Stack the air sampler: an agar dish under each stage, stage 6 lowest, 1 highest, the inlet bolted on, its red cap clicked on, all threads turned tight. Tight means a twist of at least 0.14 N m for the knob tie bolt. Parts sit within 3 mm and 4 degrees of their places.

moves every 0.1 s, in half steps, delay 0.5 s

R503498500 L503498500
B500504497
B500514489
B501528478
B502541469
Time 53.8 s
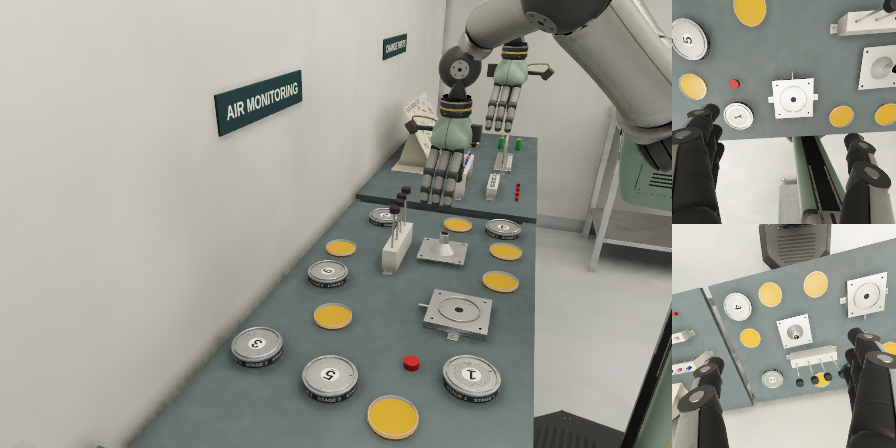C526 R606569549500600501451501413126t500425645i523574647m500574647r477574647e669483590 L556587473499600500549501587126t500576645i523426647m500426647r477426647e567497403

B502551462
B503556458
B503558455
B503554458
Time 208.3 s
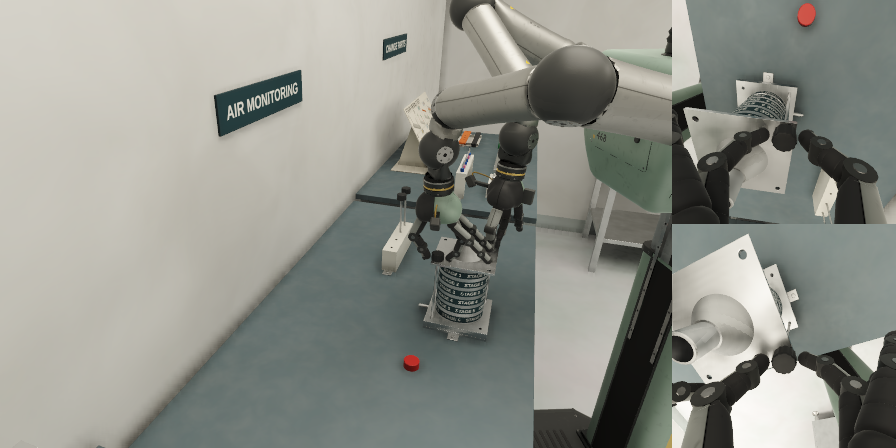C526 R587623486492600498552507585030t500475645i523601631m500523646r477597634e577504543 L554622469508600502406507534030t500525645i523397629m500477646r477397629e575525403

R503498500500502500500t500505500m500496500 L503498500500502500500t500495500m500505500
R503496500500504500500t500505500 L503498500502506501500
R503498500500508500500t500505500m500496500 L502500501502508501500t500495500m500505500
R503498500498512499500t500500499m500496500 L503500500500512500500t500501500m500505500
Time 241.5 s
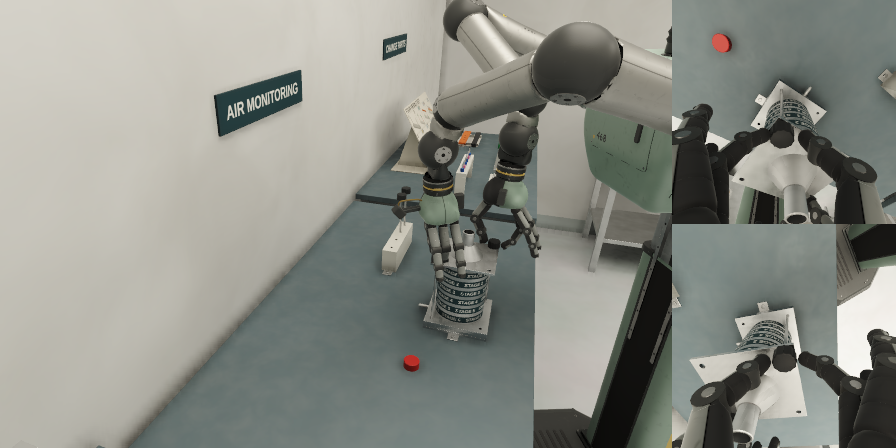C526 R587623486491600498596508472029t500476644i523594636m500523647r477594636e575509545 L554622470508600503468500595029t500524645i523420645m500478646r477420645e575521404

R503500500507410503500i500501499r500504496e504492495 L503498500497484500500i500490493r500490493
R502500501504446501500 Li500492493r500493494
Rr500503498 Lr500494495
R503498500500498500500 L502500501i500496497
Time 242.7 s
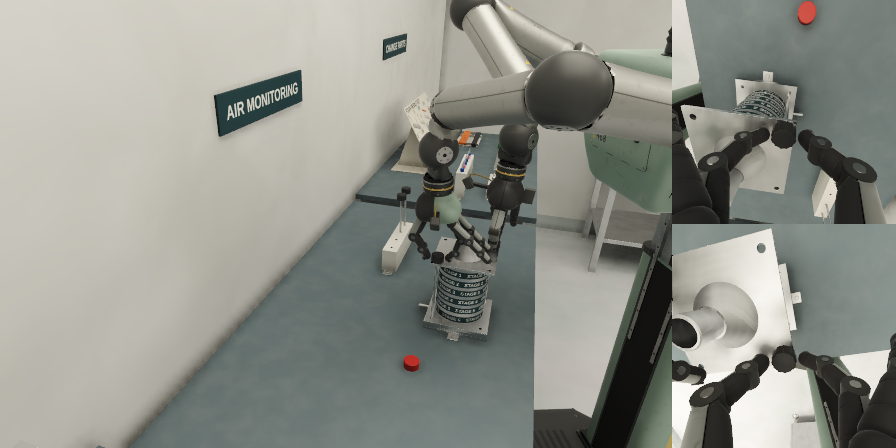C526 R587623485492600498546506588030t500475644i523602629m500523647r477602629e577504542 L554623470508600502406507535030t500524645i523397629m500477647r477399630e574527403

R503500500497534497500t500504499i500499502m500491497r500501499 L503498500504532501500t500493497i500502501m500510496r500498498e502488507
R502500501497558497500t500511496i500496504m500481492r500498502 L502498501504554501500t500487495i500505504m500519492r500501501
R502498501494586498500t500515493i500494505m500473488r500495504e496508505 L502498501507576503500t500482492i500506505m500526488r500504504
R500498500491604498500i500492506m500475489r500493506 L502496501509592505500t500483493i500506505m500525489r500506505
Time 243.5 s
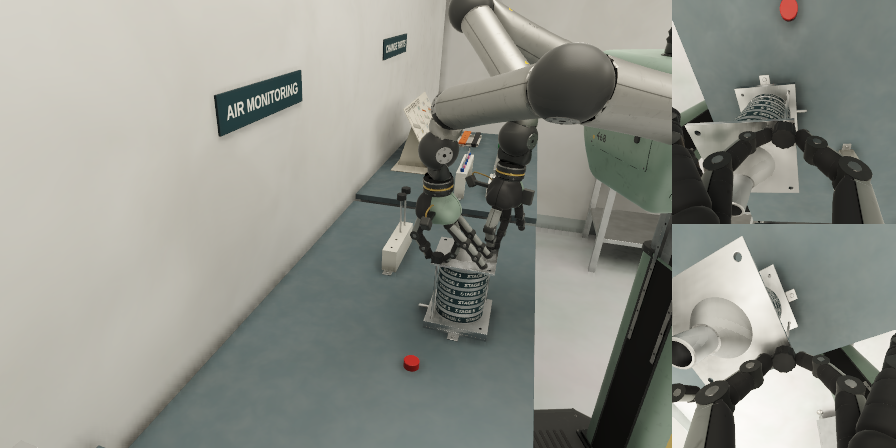C526 R587623486492600498575508566021t500479645i523601631m500518646r477599632e576506543 L554623470509600502424505565020t500520645i523400631m500482646r477402633e575523404

R500498500491612498500 L500494503510598503500i500505503r500502501
R502498501490614497500e497512507 L500494503510598503500i500507504
R502496501490614497500i500503498m500474488 L500494503511598506500
R500498500491610498500 L499494504511596506500
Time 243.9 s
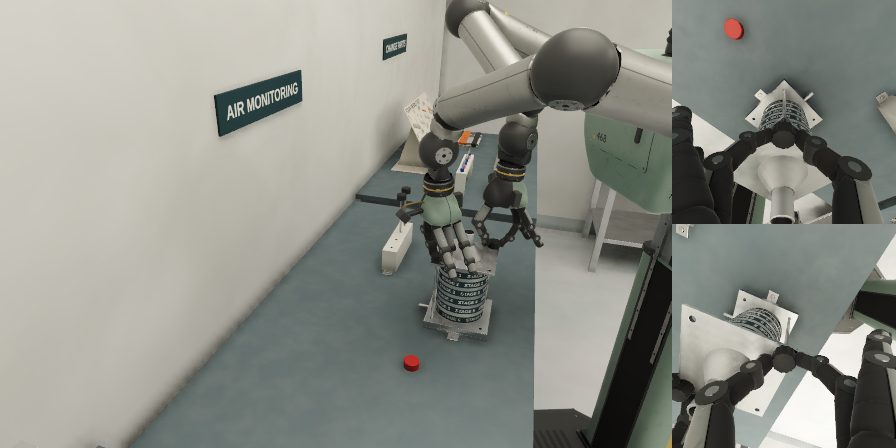C526 R587623486492600497600508500020t500480644i523589640m500518646r477592638e575508545 L555623470509600502476500597019t500519645i523406636m500482646r477408638e576520406

R500498500491610498500e495512506 L499494504510596503500i500504502
R502498501491608495500 L499494504509588502500
R500498500491600495500 L501494506507570503500t500483493i500503501
R500498500494576498500 L501494506506546502500
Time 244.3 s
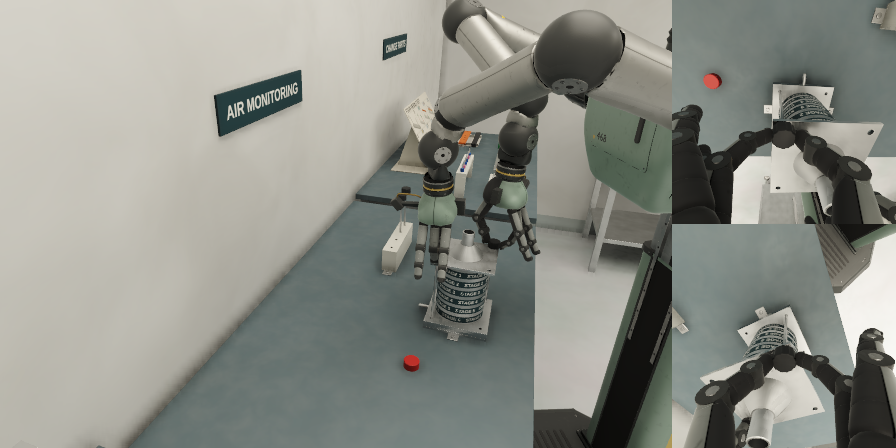C526 R587623486492600497558503419020t500481644i523585643m500518647r477586642e574512546 L555623469509600502554494584019t500519645i523415642m500482646r477414642e578513408

R500498500497536500500 L501494506504520501500i500503501
Re502494501
hold
hold
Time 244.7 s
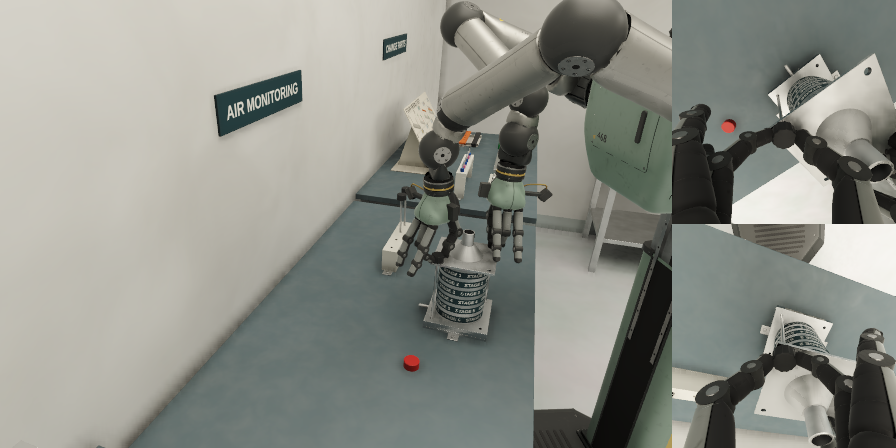C526 R587623486492600498482496402020t500481644i523585642m500518647r477586642e573515548 L555623469508600502594491532019t500520645i523419644m500482646r477415643e579509411

hold
R503498500499494502500t500507498i500502499m500486495r500501499 L501494506500494500500t500491497m500513496r500498499
R503498500499488502500t500499500i500501500m500499500r500501500 L501494506498488499500t500499500m500501500r500499500
R500498500502470501500m500501500 L501494506498470499500t500501500m500499500
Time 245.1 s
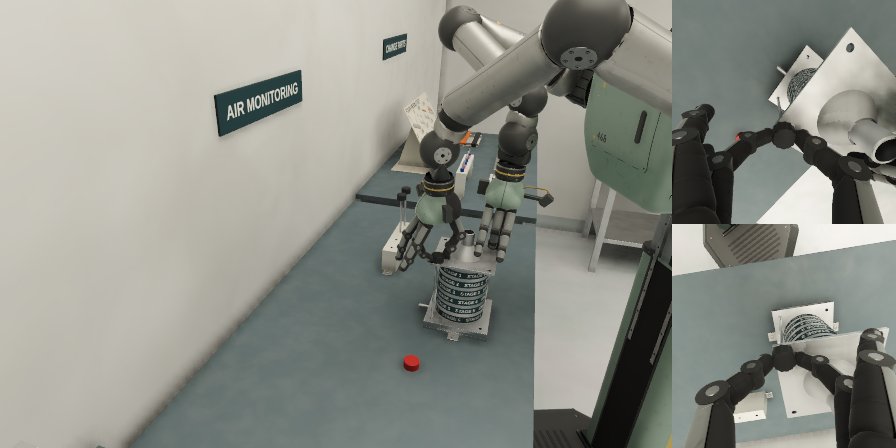C526 R587623486492600498458495409020t500481644i523585642m500518647r477586642e573515547 L555623469508600502598492517019t500520645i523422645m500483646r477416643e579508411

R502498501503452503500r500502499 L502496504497450497500
R503498500505428504500t500500499i500499500m500501500 L502500501495422496500t500501499m500500499e492520491
R503498500507410503500t500499500i500500501m500501500r500501499 L501500498491400495500t500501499i500498499m500500499
R503500500507404503500t500496500m500504499r500502499e505488497 L504500498491390495500t500504500i500495498m500497500r500497498
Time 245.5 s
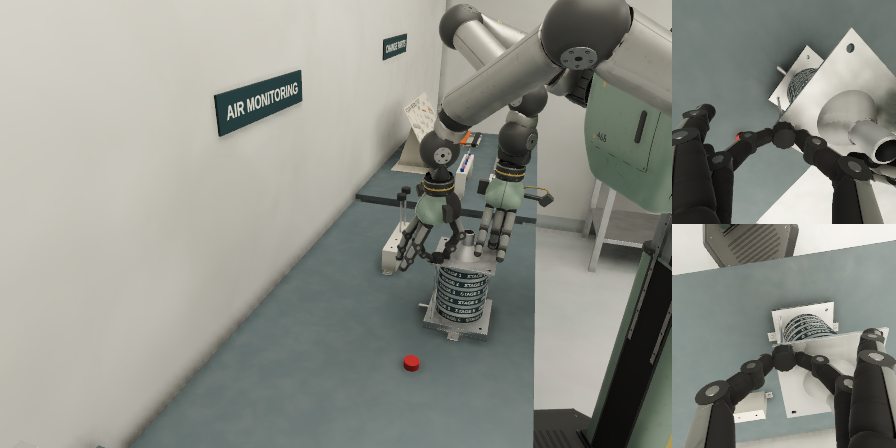C526 R587623486492600498460495408020t500480644i523586642m500519647r477585643e573515547 L555623469508600502598492520020t500520645i523422645m500482646r477415643e579508412

R503500500507404503500 L504500498491388495500m500497500
R504498501507402503500t500498500i500502498 L504500498491388495500r500498499
R504498501507402503500i500510493m500501500r500508495e505488497 L504498498491390495500
R503498500507404503500i500509494r500510492 L503498500490388497500i500491494r500493495
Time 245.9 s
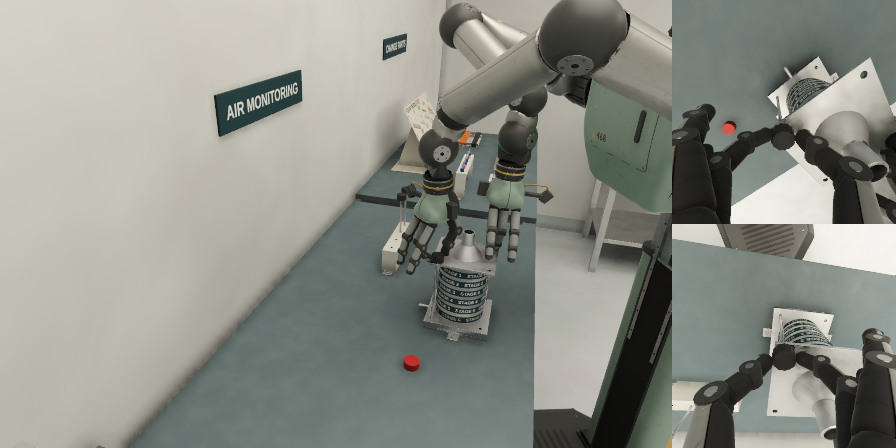C526 R587623486491600497501497400024t500479644i523585642m500521647r477587642e573513547 L554622470508600503579492560023t500521645i523422645m500480646r477415642e578512409

R501498498509402505500t500499500i500515489r500510492 L503500500488386496500i500487492r500490492e493524497
R503500500507404503500i500509493r500507494 L503500500489390494500i500487491
R502500501507404503500t500499501i500505496m500499500r500507494 L503498500491390495500i500489492r500493495
R502498501506422502500i500505496e505490497 L503500500493406497500i500491493
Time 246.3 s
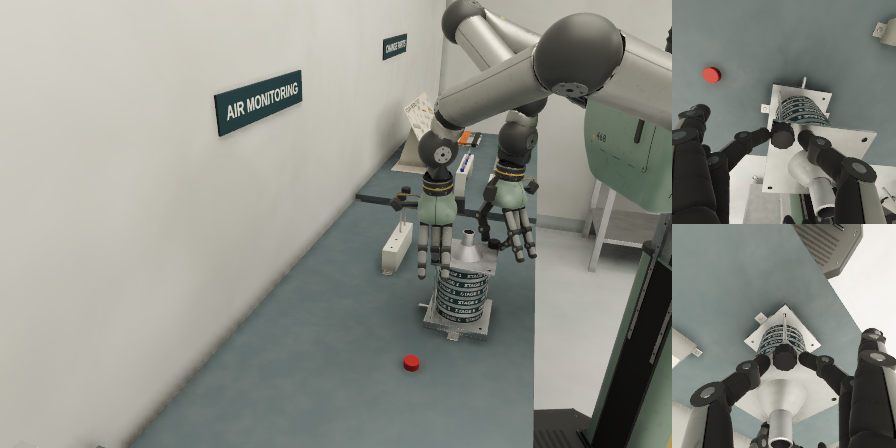C526 R587623486492600497567504426030t500476644i523585643m500524646r477589640e574510546 L554622470508600503509496600029t500524645i523418643m500477646r477412641e576518405

R503498500506442502500i500504496r500506495 L503500500493424497500r500495496
R503498500503468503500r500506495 L503498500494454498500i500496497
Ri500503497r500506494 L503498500r500496497
R502498501500498500500r500504496 Li500499499
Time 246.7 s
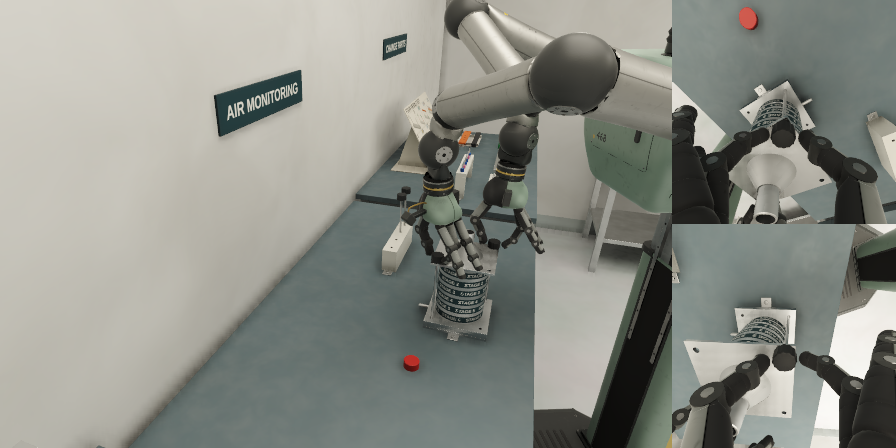C526 R587623486492600497599508490030t500476644i523598633m500524647r477595636e575509545 L554622470509600503432504573030t500525645i523406636m500477646r477407637e575524403

Ri500504496 Lr500496497
Ri500504496r500502498 Lr500495496
Rt500502500i500503497m500499500r500503497 Lt500498500m500501500
R503500500500504500500t500506500i500503497m500495500 L502498501502502501500t500495500m500504501
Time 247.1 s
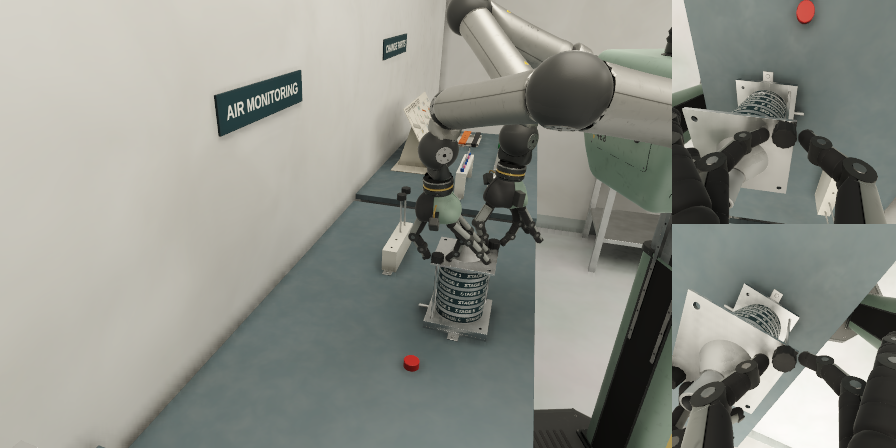C526 R587623485491600498596509526030t500475645i523599632m500523646r477600632e576507544 L554622470509600502406507534030t500525645i523398630m500477646r477404635e574527403

R503500500500506500500 L502500501502504501500
R503498500498508499500t500506500m500495500 L502500501500508500500t500495500m500505500
R501498498497512500500t500501500m500499500 L503500500500512500500t500495500m500506500
R503500500497524500500t500507498i500503498m500490497r500503498 L503498500502526501500t500496499m500506498r500501500
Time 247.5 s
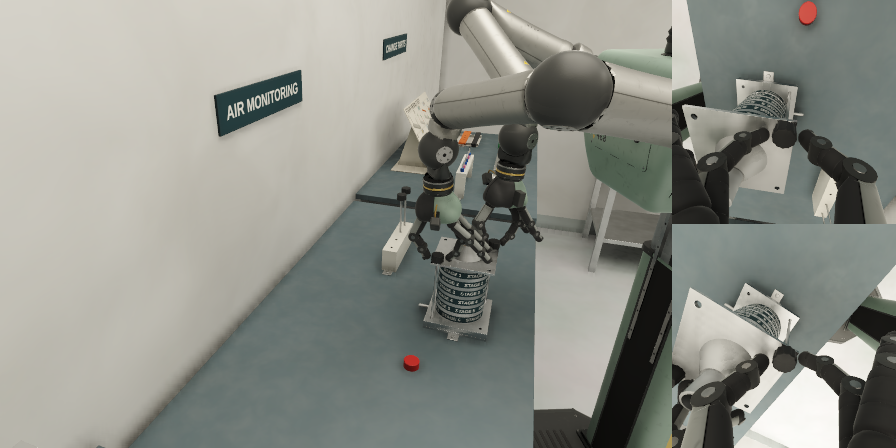C526 R587623486491600498596509527030t500475645i523599632m500523646r477599632e576507544 L554622470509600502406507534030t500525645i523398629m500477646r477400632e574527403

R503500500498540499500t500512495i500499500m500480492r500499500 L503498500503542503500t500490496i500504504m500516494r500504503
R503498500497558497500t500517493i500496503m500474488r500496503 L503498500507570503500t500485493i500506505m500525488r500506505e504480508
R501498498494572498500t500517493i500494505r500494505 L502498501510598503500t500483493i500506505m500526488r500506505
R503498500493576499500t500518493i500494505m500474489r500494505e498508506 L502496501509608505500t500483493i500506505m500526488r500506505
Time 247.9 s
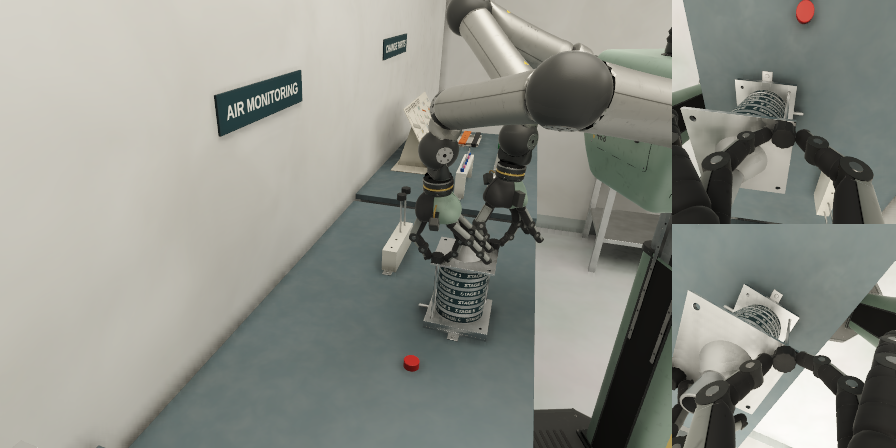C526 R587623486492600497597509522023t500479646i523599633m500520647r477599632e576507544 L554623470509600502408507539023t500521645i523398629m500480647r477397629e574526403

R503496500493576499500t500517493i500493505r500493505 L502494501511612506500i500506505r500506505
R501496498494576498500i500494504r500494504 L500494503511612506500i500507505r500507505
R501498498493578497500i500495503r500495503 L499494502511612506500i500507505r500507504
R503498500494578498500i500495503r500494503e496506505 L500494503512610504500i500504503r500507504
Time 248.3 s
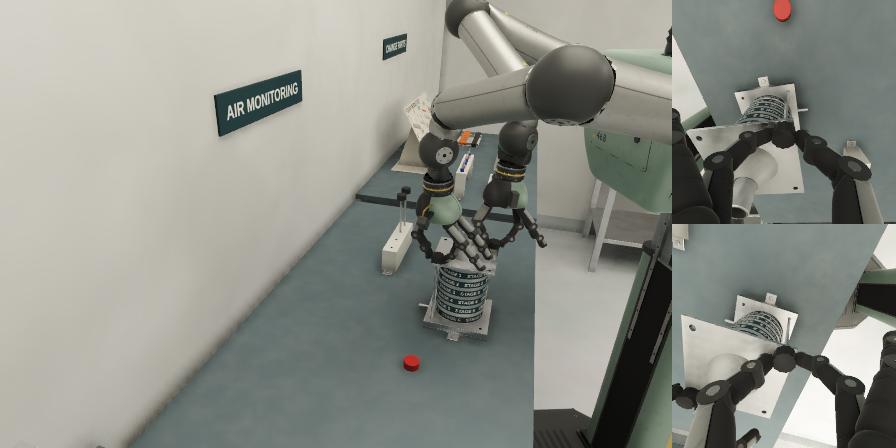C526 R587623486492600498599508494020t500480645i523598633m500518646r477598633e575509545 L554623470508600502425505566020t500519645i523400631m500482647r477400631e575524404

R503498503494578498500i500495503r500494503 L499494504512610504500i500504503m500525489r500507504
R502498501494578498500i500495503r500494503 L499494504511610506500i500503502r500507504e509468520
R502498501494576498500i500496502r500494503 L499494504511610506500i500501500r500507504
R504498501494562498500 L501494506510596503500
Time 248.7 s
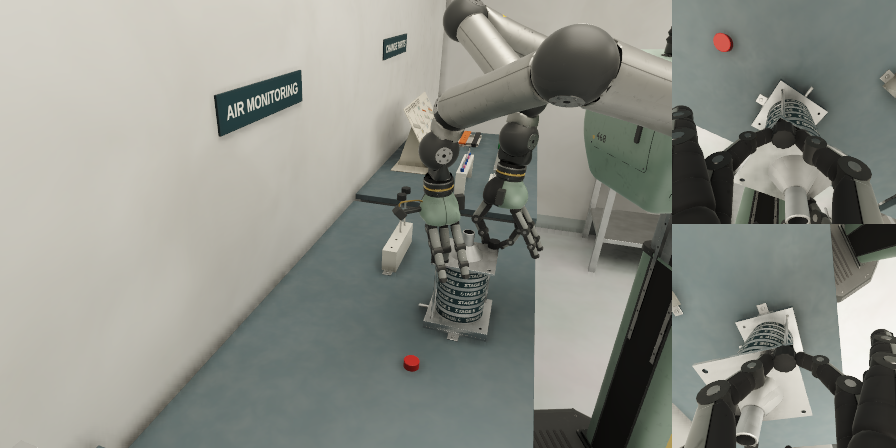C526 R587623486491600498580506441020t500481645i523590639m500518646r477590639e574511546 L555623470508600502497498600019t500519645i523407637m500482646r477407637e576519406

R509498502497548497500i500498501m500476489r500495502 L499494507509576502500
R509500502498528499500i500498501 L501494506506546502500
R512500502
Lm500523490r500501500
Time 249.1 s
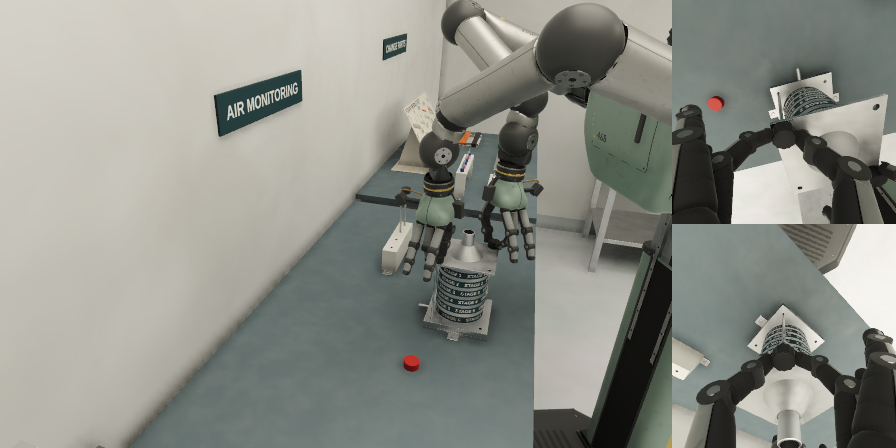C526 R587623485491600498534501406019t500481645i523585642m500518646r477584642e574512546 L555623469508600502572493569019t500520645i523412641m500482646r477416642e578512409

hold
Lt500486495i500496497m500518494
L502494507500494500500t500495498i500498499m500506498r500499500
L502494507500488500500t500501500i500499500m500499500
